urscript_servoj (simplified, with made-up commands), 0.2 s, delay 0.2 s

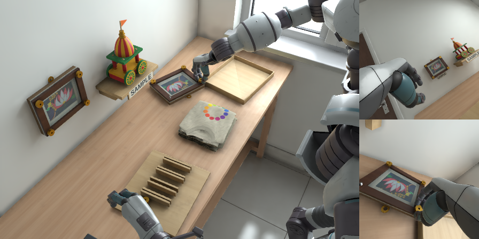R joints 100 59 -104 101 39 -61 90, 746 -373 55, 0 1 -100, 90 -44 -1, 15, tips 20 41 153, 33 76 154, 9 77 154. L joints 122 113 -129 129 -81 -20 150, 533 471 248, 75 -15 -64, -63 13 -77, 24, tips 21 -35 153, 30 -80 155, 6 -80 155. Torso joints 489. Base. Camera 115 820 1112, 38 -60 -71, -85 -53 -1
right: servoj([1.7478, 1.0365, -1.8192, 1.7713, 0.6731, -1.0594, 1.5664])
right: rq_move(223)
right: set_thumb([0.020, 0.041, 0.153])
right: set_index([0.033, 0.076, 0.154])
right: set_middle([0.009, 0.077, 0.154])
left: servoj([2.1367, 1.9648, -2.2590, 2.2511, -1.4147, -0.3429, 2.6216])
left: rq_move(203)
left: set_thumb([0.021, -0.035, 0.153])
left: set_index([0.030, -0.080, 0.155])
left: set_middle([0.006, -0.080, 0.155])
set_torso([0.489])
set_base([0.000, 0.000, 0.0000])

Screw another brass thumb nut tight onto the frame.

right: servoj([1.6835, 0.8373, -1.7025, 1.6085, 0.8433, -1.6398, 2.2254])
right: rq_move(254)
right: set_thumb([0.024, 0.059, 0.146])
right: set_index([0.032, 0.068, 0.152])
right: set_middle([0.008, 0.068, 0.150])
left: servoj([2.1358, 1.9631, -2.2642, 2.2490, -1.4188, -0.3457, 2.6241])
set_torso([0.490])
set_base([0.000, 0.000, -0.0001])
